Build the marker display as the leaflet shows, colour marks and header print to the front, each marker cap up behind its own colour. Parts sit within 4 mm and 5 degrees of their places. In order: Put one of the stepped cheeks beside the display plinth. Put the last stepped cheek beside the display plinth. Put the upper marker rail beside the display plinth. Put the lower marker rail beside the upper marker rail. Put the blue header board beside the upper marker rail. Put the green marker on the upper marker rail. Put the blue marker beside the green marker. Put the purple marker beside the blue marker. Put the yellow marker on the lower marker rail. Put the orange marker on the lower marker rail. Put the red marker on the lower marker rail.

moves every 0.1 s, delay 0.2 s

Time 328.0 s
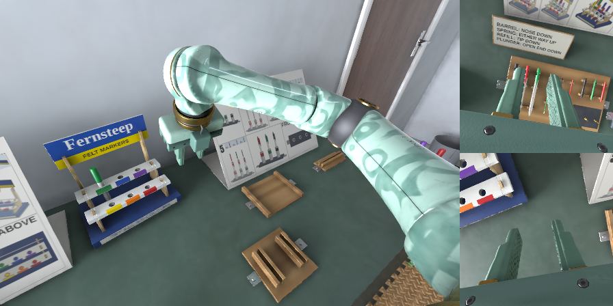C537 R482576345481593530585501553036e560551335 L367563228477591536584500555026e390543142 E467537

R559503503499505499500
R559504503499505499500
R559504504499505499500
R559503504500504499500
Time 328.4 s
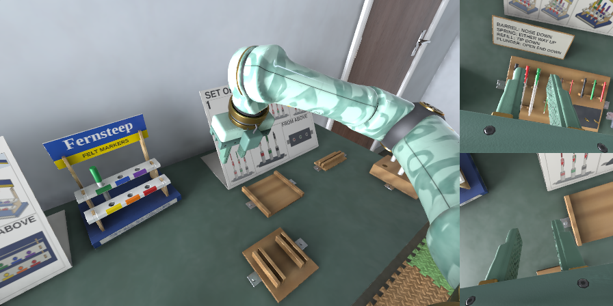C537 R506576346483594531588501547036e584550329 L367563228477591536584500555026e390543142 E467537

R559503504500504499500
R559503503499505499500
R559503503499505500500
R559503503500504500500
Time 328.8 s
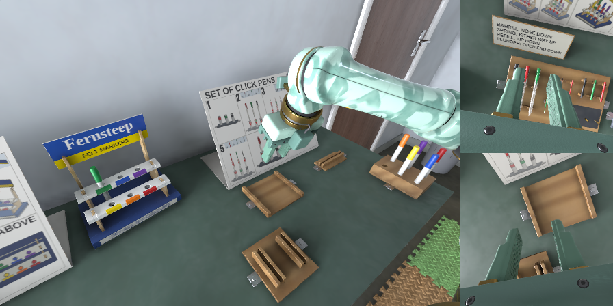C537 R533577348486594531591500541036e606547314 L367563228477591536584500555026e390543142 E467537

R559503503500504499500
R559503503500505499500
R558503504500505500500
R558503504500504500500
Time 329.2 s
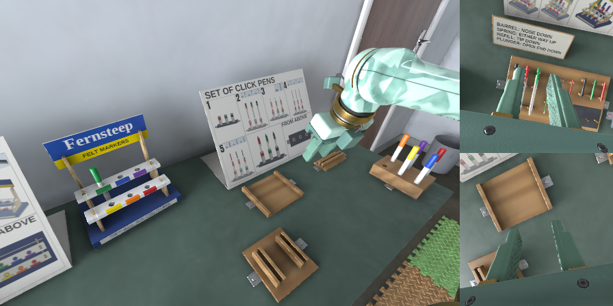C537 R557577350488594532594500535036e621539293 L367563228477591536584500555026e390543142 E467537

R558503503500504500500e513494461
R558503503500505500500e510498465
R558503503500505499500e507500471
R558503503500505499500e505501475
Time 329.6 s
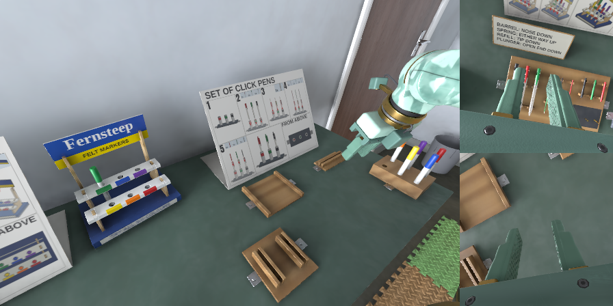C537 R581578352489594533596501529036e628537276 L367563228477591535584500555026e390543142 E467537

R558503503500504499500e504502478
R558503503500504500500e502501484
R558503503500505500500e501501489
R558503503500505499500e501503493
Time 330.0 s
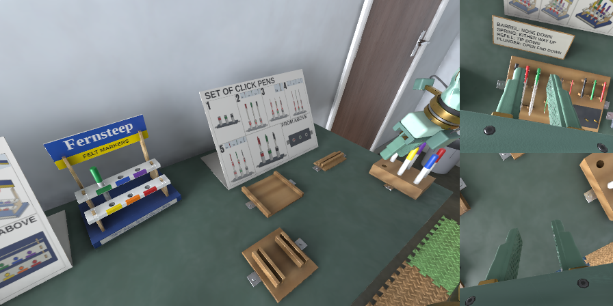C537 R602579353491594533597501525036e629538266 L367563228477591535584500555026e390543142 E467537

R557502503500505499500e501504497
R556502503500504499500e500503502
R548503503500504499500
R537503502500503499500
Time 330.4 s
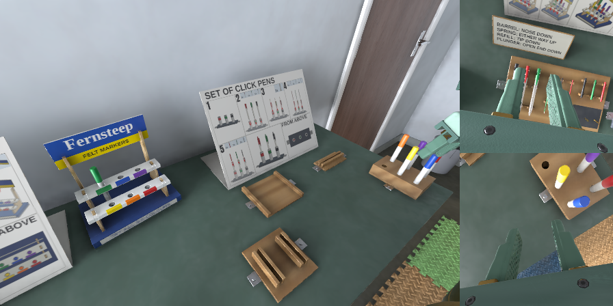C537 R626580355493594534598501518036e630541264 L367563228477591536584500555026e390543142 E467537

R520501502
R507501501
hold
hold
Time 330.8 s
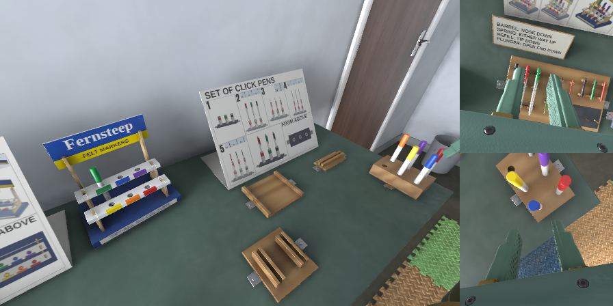C537 R636580355494594534599501516036e630541266 L367563228477591535583500555026e390543142 E467537

hold
hold
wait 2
R498511511500501500497
R496521520
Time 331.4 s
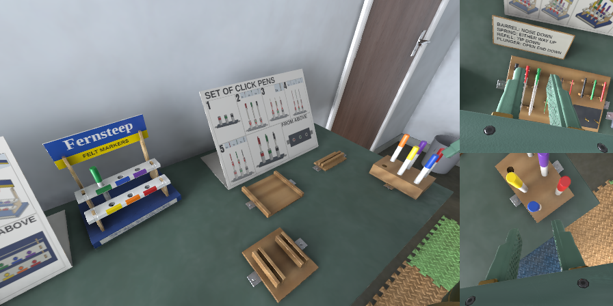C537 R636580355494594534599500516036e630541266 L367563228477591535584500555026e390543142 E467537

R496528521
R498530515
R500527508
R500522504e500506505
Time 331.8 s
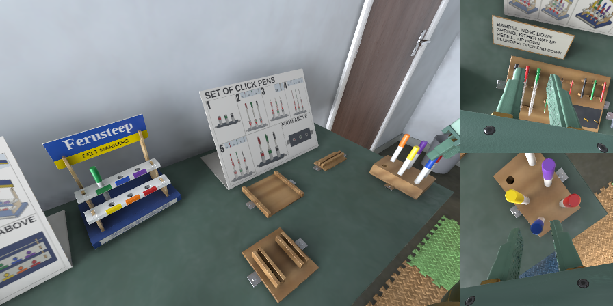C537 R635590363494594533599500515033e629543272 L367563228477591535584500555026e390543142 E467537

R500515501
R499509501
R500505500
hold
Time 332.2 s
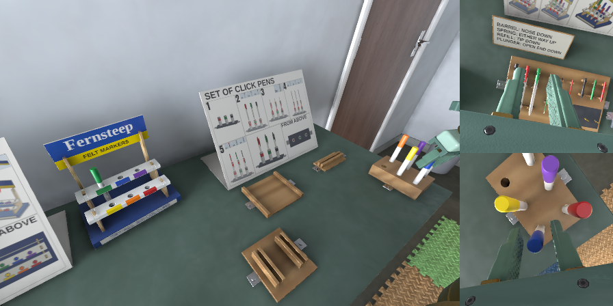C537 R634597364495594534599500515033e629546274 L366564228477591535584500555026e390543142 E467537

hold
R500501499500500500467
hold
hold
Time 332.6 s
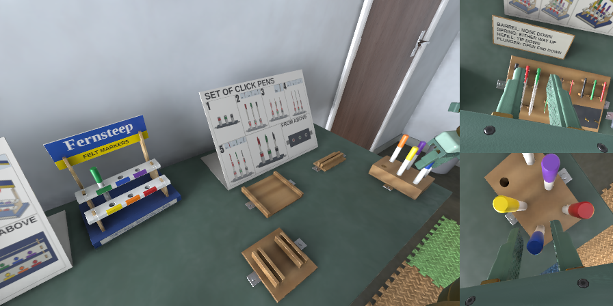C537 R635597364495594534599500515015e629546274 L366564228477591535584500555026e390543142 E467537

hold
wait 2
R500488500
R500474500
R497465497
